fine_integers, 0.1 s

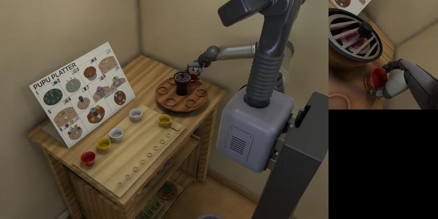R 491 -419 82, 0 0 -100, 99 -17 0, 48, tips 13 9 105, 20 70 106, 5 69 105, -9 36 47. Base. Camera -109 624 975, 44 -59 -68, -80 -60 0
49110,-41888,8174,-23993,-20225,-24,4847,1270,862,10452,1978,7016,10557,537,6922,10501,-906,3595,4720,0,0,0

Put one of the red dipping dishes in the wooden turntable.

49076,-41906,7942,-23991,-20223,-17,3405,1270,1061,10452,1977,6916,10557,537,6822,10500,-909,3603,4723,-5,1,1
